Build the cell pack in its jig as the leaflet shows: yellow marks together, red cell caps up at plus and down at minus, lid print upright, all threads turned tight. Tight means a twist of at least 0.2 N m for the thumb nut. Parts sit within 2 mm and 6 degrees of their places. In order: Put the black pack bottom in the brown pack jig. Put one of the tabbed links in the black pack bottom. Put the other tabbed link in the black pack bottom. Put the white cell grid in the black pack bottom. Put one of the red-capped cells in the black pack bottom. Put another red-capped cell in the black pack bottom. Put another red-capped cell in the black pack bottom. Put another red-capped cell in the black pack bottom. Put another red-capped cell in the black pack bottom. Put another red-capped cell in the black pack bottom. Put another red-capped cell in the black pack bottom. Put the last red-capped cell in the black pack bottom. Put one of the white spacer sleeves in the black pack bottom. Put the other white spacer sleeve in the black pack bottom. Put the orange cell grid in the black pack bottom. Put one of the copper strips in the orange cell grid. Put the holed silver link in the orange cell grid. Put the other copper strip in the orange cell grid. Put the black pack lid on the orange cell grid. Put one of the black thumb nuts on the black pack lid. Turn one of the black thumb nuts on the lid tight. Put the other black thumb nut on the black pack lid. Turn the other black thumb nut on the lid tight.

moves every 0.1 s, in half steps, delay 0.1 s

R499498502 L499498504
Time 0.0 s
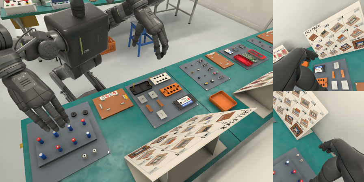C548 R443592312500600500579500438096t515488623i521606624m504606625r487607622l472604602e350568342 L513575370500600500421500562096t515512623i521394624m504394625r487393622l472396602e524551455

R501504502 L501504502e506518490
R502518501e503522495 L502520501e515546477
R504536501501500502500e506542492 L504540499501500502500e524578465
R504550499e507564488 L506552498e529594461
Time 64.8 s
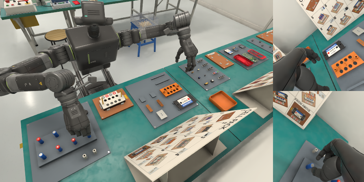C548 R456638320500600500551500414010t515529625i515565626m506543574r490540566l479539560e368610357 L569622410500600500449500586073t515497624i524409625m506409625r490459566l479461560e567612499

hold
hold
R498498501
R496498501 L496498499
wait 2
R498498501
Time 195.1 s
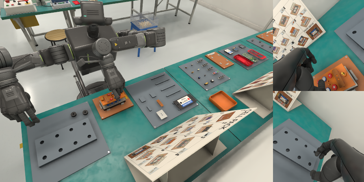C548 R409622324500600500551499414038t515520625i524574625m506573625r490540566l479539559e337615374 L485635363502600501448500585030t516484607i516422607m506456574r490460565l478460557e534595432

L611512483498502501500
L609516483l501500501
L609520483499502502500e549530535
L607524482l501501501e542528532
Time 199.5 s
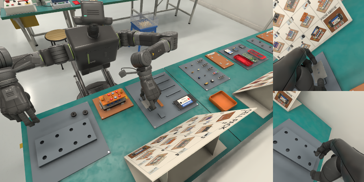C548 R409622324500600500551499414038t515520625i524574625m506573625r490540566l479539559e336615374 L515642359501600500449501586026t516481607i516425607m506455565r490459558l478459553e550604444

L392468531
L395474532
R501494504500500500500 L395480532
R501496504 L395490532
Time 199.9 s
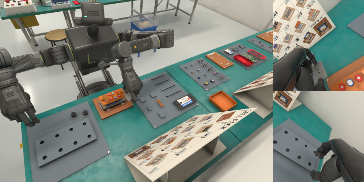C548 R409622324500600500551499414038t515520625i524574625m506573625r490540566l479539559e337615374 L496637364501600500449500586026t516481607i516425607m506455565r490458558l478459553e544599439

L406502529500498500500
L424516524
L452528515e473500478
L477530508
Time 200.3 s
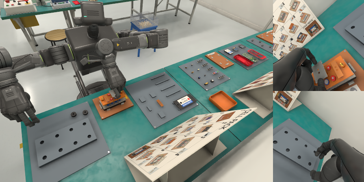C548 R409622324500600500551500414038t515520625i524574625m506573625r490540566l479539559e337615374 L477640369501600500448501586026t516481607i516425607m506455565r490458558l478459553e533596431

L493518504
L499506504
hold
hold
L501498502
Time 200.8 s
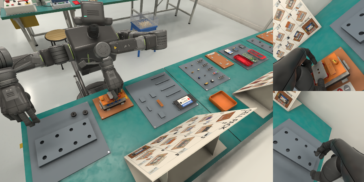C548 R409622324500600500551500414038t515520625i524574625m506573625r490540566l479539559e337615374 L476642370501600500448500586026t516481607i516425607m506455565r490458558l478459553e533597430

L501502502502500499500
L501506502503502497500
L501506502
L501504502
L501504502
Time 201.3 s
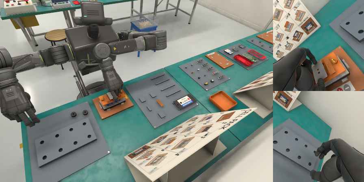C548 R409622324500600500551500414038t515520625i524574625m506573625r490540566l479539559e337615374 L476644369502600502449500586026t516481607i516425607m506455565r490458558l478459553e533597429

L501504504
hold
L501500502
hold
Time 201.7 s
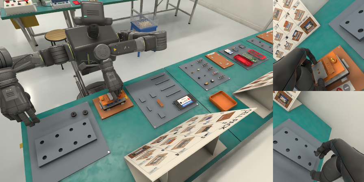C548 R409622324500600500551500414038t515520625i524574625m506573625r490540566l479539559e337615374 L476645369502600502449500586026t516481607i516425607m506455565r490458558l478459553e533598429

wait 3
Lt500498500i500502500
Lt500499500i500501500
Lt500501500i500499500
Lt500502500i500498500
Lt500503501i500497500
hold
hold
Lm500500502r500500502l500501501
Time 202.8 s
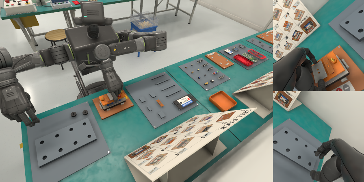C548 R409622324500600500551500414038t515520625i524574625m506573625r490540566l479539559e337615374 L476645369502600502449500586030t516484608i516422607m506455565r490459558l478459553e533598429

L501488504m500501505r500502503l500501504
L501472504m500501507r500502504
L511450503r500502503l500500503
L525436502m500500504r500500502
L552440503r500500502l500500502
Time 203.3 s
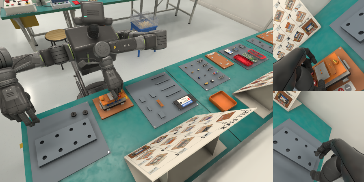C548 R409622324500600500551500414038t515520625i524574625m506573625r490540566l479539559e337615374 L478639370502600501449500586030t516484608i516422607m506456572r490461563l478460557e533595431

L580462504m500500502r500500502e544494542
L600486504r500500502
L608502502r500499502l501501501
L606512503499500502500l501501501
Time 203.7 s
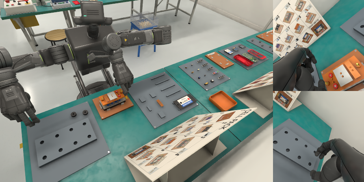C548 R410622324500600500551500414038t515520625i524574625m506573625r490540566l479539559e337615374 L494632370502600501449500586030t516484608i516422607m506456574r490461565l478460558e544596441

L606518503
L602524504e554534554
L602528504e547534552
L600532504498500501500e542538549
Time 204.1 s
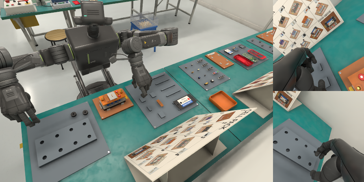C548 R410622324500600500551500414038t515520625i524574625m506573625r490540566l479539559e337615374 L515637370501600501449499586030t516484608i516422607m506456574r490460566l479461559e555603451

L598536503e537540546
L590540505t500501499e529534540
L575540503
L556538502
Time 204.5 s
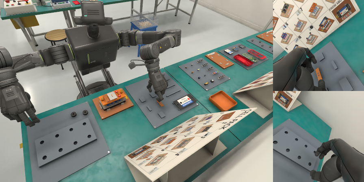C548 R410622324500600500551500414038t515520625i524574625m506573625r490540566l479539559e336615374 L533644370500600501449499586030t516484607i516422607m506456574r490460566l479461559e561610460

L536534503t499500500
L518524504
hold
hold
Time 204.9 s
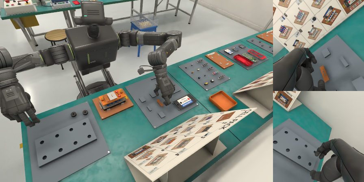C548 R410622324500600500551500414038t515520625i524574625m506573625r490540566l479539559e336615374 L540651370500600500449500586030t516484607i516422607m506456574r490460566l479461559e563613462

hold
L501498502
hold
L501506502
L501516502
L501524502
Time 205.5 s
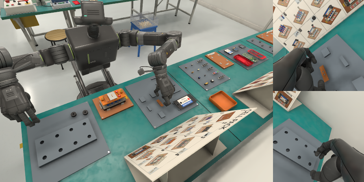C548 R409622324500600500551500414038t515520625i524574625m506573625r490540566l479539559e336615374 L540651370500600500449500586030t516484607i516422607m506456574r490460566l479461559e563614462

L501524502
L501522502
L501518502
L501514504
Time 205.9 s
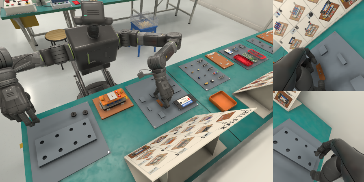C548 R409622324500600500551500414038t515520625i524574625m506573625r490540566l479539559e336615374 L540657370500600500449500586030t516484607i516422607m506456574r490460566l479461559e564617462

hold
hold
hold
Lt501498499i500503500
Lt501495499i500505500
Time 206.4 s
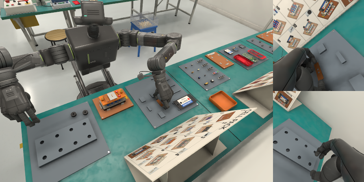C548 R409622324500600500551500414038t515520625i524574625m506573625r490540566l479539559e336615374 L540658370500600500449500586030t516484607i516422607m506456574r490460566l479461559e564617462

hold
Lt500499500i500501500
Lt500497500i501503499m500500497r500500498l500500498
Lr500500497
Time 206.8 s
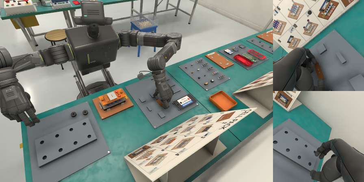C548 R409622324500600500551500414038t515520625i524574625m506573625r490540566l479539559e336615374 L540658370500600500449500586027t516482606i516424608m506456574r490460566l479461559e564617462

L501498502t500496500i501504499m500500497l500500497
L501490502t500496499m500500497r500500497
L497478503m500500497r500500497l501499498
L484466502t500496499i500504499m500500497r500500497l501499498e494480493
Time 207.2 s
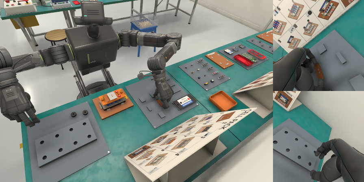C548 R410622324500600500551500414038t515520625i524574625m506573625r490540566l479539559e336615374 L540657370500600500449500586025t516481606i517425607m506456569r491460562l479460556e564617462

L466460505e490474486
L438454506m500500497r499499498l500500498e483468475
L413450507e475466461
L399448508e469462454
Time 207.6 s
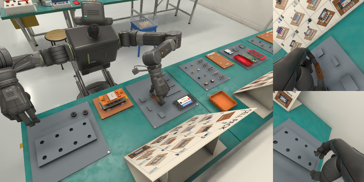C548 R410622324500600500551500414038t515520625i524574625m506573625r490540566l479539559e336615374 L531649371500600500449500586025t516481607i516425607m506456566r490460559l479460554e562612460

L393454510m500499499r500499499l500499499e464462450
L395458509e457460447
L393460510e450462443
L391468510r500499499e448466443
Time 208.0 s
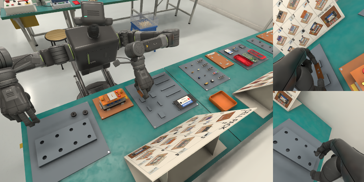C548 R409622324500600500551500414038t515520625i524574625m506573625r490540566l479539559e337615374 L507640372501600500449500586026t516481607i516425607m506455565r490459558l478459553e552602448

L391476510e443468443
L403494509500498500500e442476447
L417510507e453488455
L448524506e473502468
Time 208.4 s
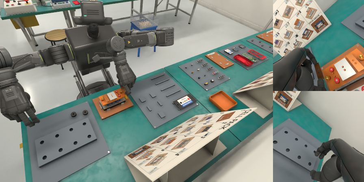C548 R409622324500600500551500414038t515520625i524574625m506573625r490540566l479539559e336615374 L489638373501600500449500586026t516481607i516425607m506455565r490458558l478459552e544598439

L472530505e487510481
L493520504
hold
L501498502
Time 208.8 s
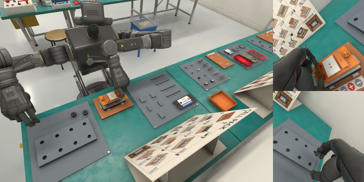C548 R410622324500600500551500414038t515520625i524574625m506573625r490540566l479539559e337615374 L484643374501600500448500586026t516481607i516425607m506455565r490458558l478459552e540598435

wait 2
L501498502497500505500
L501500502495502505500
L501500504494502508500
L501500504493502506500
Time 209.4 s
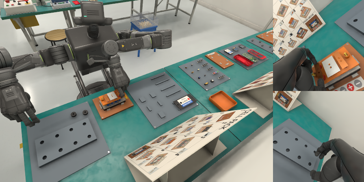C548 R409622324500600500551500414038t515520625i524574625m506573625r490540566l479539559e337615374 L484643374498600498449501586026t516481607i516425607m506455565r490458558l478459552e541599436

L501500504493500506500
L501500502493500506500
L501502502
hold
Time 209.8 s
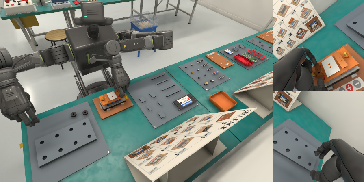C548 R409622324500600500551500414038t515520625i524574625m506573625r490540566l479539559e337615374 L483643374494600494449502586026t516481607i516425607m506455565r490458558l478459552e543601437

L501504504
L501504502
L501504502
L501502502
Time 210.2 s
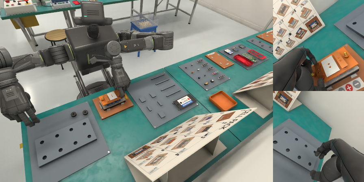C548 R409622324500600500551500414038t515520625i524574625m506573625r490540566l479539559e337615374 L483644374493600494449502586026t516481607i516425607m506455565r490458558l478459552e544602437

L501502504
L501504504
hold
hold
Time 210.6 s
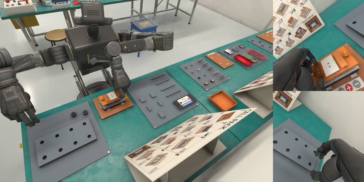C548 R409622324500600500551500414038t515520625i524574625m506573625r490540566l479539559e337615374 L484645374493600494449502586026t516481606i516425607m506455565r490458558l478459552e544602437

hold
Lt500498500i500502500m500501502r500500502l501501501
Lt500501501i500499500m500501506r500500504l501502503
Lt499503501i500497500m500500506r500503505l501502506
Lt500504501i500496500m500500506r500502506l500501505
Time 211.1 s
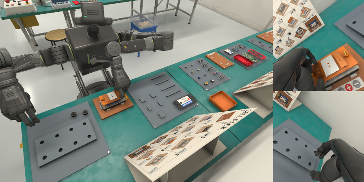C548 R409622324500600500551500414038t515520625i524574625m506573625r490540566l479539559e337615374 L483645374493600494449502586026t516481607i516425607m506456569r490458561l479460555e544602437

Lt500503500m500500504
Lt500501500l500500502
Lm500500502
L501494502m500500502
L501480502
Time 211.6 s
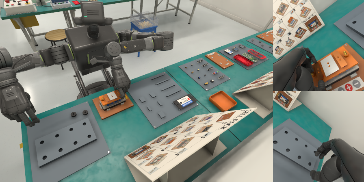C548 R409622324500600500551500414038t515520625i524574625m506573625r490540566l479539559e337615374 L483645374494600494449502586031t516485607i516421607m507456573r490460566l479461560e544602437

L504460501
L519442503
L542434503
L573446503e533492545
